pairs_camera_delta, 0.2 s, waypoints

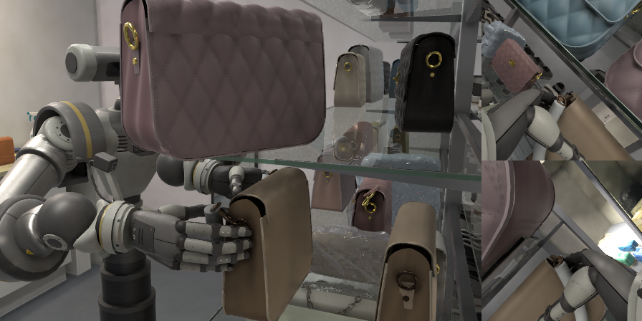R -20 76 556, 90 -5 44, 44 21 -87, 81, tips 13 -10 103, 18 90 104, 3 91 105, -10 90 102, -24 88 86. L 40 48 682, 37 28 -89, -92 -2 -39, 81, tips 13 10 103, 18 -90 104, 3 -91 105, -10 -90 102, -24 -88 86. Camera 339, 0 -98 -19

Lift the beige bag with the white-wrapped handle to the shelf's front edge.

R: position x=-23 y=+2 z=+19 rotation rx=+0.0 ry=-1.1 rz=-0.4 grip=-7 thumb thumb_x=+0 thumb_y=+0 thumb_z=+0 index index_x=+1 index_y=-7 index_z=+2 middle middle_x=+1 middle_y=-10 middle_z=+2 ring ring_x=+0 ring_y=-3 ring_z=+1 | L: position x=-30 y=+4 z=+11 rotation rx=-0.2 ry=+1.1 rz=+0.2 grip=-7 thumb thumb_x=+0 thumb_y=+0 thumb_z=+0 index index_x=+0 index_y=+7 index_z=+2 middle middle_x=+1 middle_y=+10 middle_z=+2 ring ring_x=+0 ring_y=+3 ring_z=+1
